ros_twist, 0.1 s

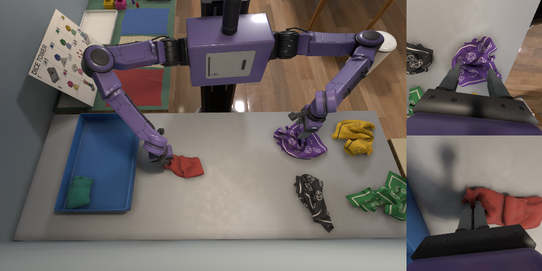R 444 -314 809, 0 0 -100, -13 99 0, 8. L 391 287 932, 0 0 -100, -99 12 0, 61. Base. Camera 766 -151 1757, -42 2 -91, 8 100 -1

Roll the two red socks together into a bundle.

right_twist: {linear: {x: 0.004, y: 0.018, z: 0.068}, angular: {x: 0.00, y: -0.01, z: -0.02}}
right_gripper: {position: 0.008}
left_twist: {linear: {x: 0.000, y: 0.000, z: 0.000}, angular: {x: 0.00, y: 0.00, z: 0.00}}
left_gripper: {position: 0.061}
cmd_vel: {linear: {x: 0.000, y: 0.000}, angular: {z: 0.00}}
